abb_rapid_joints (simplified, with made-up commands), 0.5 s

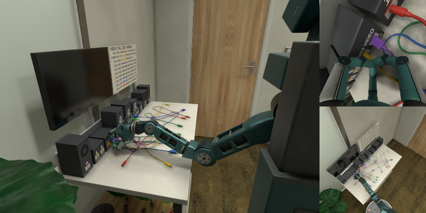R joints -78 41 71 19 -31 162, 188 703 30, 2 68 -74, -2 -74 -68, 1, tips 0 -5 134, 9 5 137, -9 5 138. Torso joints 487. Base. Camera -534 285 535, 91 22 -35, 23 -97 -1
MoveAbsJ [-78.4,41.0,70.9,19.1,-31.0,162.2], v10, fine, tool0;
g_MoveTo 0.6;
Set_thumb [0.0,-4.9,133.8];
Set_index [8.9,5.1,137.5];
Set_middle [-9.1,5.3,137.6];
Set_torso [487.1];
Set_base [0.0,0.0,0.0];

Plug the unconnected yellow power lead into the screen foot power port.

MoveAbsJ [-78.4,40.9,71.2,19.2,-30.9,162.1], v10, fine, tool0;
g_MoveTo 24.0;
Set_thumb [0.0,-19.2,136.7];
Set_index [19.2,11.0,136.4];
Set_middle [-16.7,9.8,136.4];
